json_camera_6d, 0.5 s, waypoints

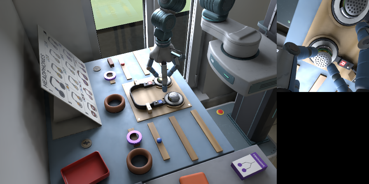R 108 -81 1100, 6 71 70, -100 6 3, 35, tips 0 -28 157, 97 0 156, 0 27 157, -98 0 156. Camera 768, -5 -71 -70
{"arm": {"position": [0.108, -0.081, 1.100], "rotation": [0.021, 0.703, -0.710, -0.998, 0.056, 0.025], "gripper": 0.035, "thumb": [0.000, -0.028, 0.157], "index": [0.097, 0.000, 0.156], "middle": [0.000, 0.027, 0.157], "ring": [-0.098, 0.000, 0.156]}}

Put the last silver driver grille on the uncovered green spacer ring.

{"arm": {"position": [0.107, -0.072, 1.109], "rotation": [0.021, 0.703, -0.711, -0.998, 0.056, 0.025], "gripper": 0.021, "thumb": [0.000, -0.027, 0.157], "index": [0.097, 0.000, 0.156], "middle": [0.000, 0.025, 0.157], "ring": [-0.099, 0.000, 0.156]}}
